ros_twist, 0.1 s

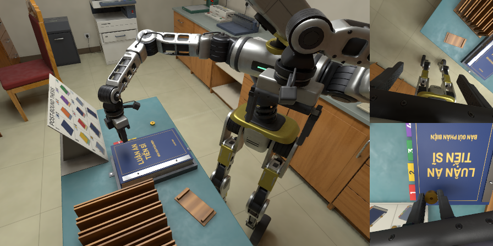R 450 -405 128, -4 4 -100, 23 97 3, 25. L 383 128 433, 0 0 -100, 0 -100 0, 110. Base. Camera 802 208 755, -60 -48 -64, -63 77 1

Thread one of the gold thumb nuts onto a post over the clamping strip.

right_twist: {linear: {x: 0.130, y: 0.253, z: 0.013}, angular: {x: 0.03, y: -0.08, z: 1.09}}
right_gripper: {position: 0.015}
left_twist: {linear: {x: 0.000, y: 0.000, z: 0.000}, angular: {x: 0.00, y: 0.00, z: 0.00}}
left_gripper: {position: 0.110}
cmd_vel: {linear: {x: 0.000, y: 0.000}, angular: {z: 0.00}}
